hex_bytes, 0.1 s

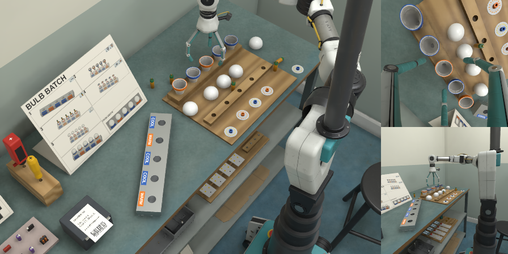R 61 1379 1424, 0 100 0, -19 0 -98, 113, tips 0 -62 200, 55 31 200, -55 31 200. Base. Camera 1488, 0 79 61, 100 0 0

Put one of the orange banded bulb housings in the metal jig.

8008038068008008007798008308007D87E38008287E3800800800800
